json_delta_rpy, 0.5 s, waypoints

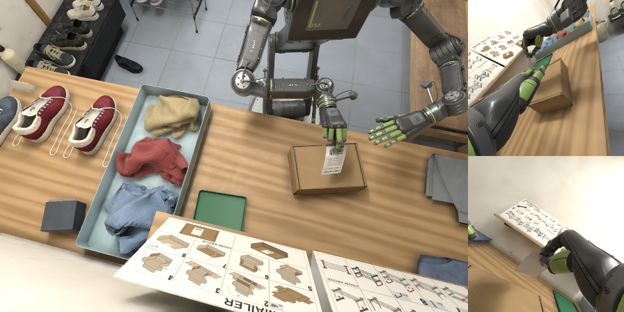R 571 -21 233, 82 1 -57, 57 0 82, 0, tips 15 43 124, 24 53 125, 7 56 125, -10 43 56, -22 41 51. L 496 200 163, 9 -30 -95, -28 91 -32, 29, tips 56 -104 74, 27 -144 97, 4 -153 102, -18 -145 98, -40 -123 85. Base. Camera 897 -375 1078, -34 0 -94, 4 100 -1

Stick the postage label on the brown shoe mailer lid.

{"right": {"position": {"x": 5.8, "y": -3.5, "z": -62.0}, "rotation": {"roll": 0.1, "pitch": 0.0, "yaw": 0.1}, "thumb": {"thumb_x": 1.1, "thumb_y": 7.8, "thumb_z": -3.3}, "index": {"index_x": -1.5, "index_y": -5.9, "index_z": -2.3}, "middle": {"middle_x": -0.4, "middle_y": -2.8, "middle_z": -1.9}, "ring": {"ring_x": -0.2, "ring_y": -0.2, "ring_z": -0.1}, "little": {"little_x": 0.4, "little_y": 0.0, "little_z": 0.1}}, "left": {"position": {"x": 74.7, "y": -52.5, "z": -47.1}, "rotation": {"roll": 0.0, "pitch": -0.2, "yaw": -5.6}, "grip": 0.30, "thumb": {"thumb_x": 0.0, "thumb_y": -0.4, "thumb_z": 0.1}, "index": {"index_x": -0.1, "index_y": 0.0, "index_z": 0.0}, "middle": {"middle_x": -0.1, "middle_y": 0.0, "middle_z": -0.1}, "ring": {"ring_x": 0.1, "ring_y": 0.0, "ring_z": 0.0}, "little": {"little_x": 0.0, "little_y": 0.0, "little_z": 0.1}}}
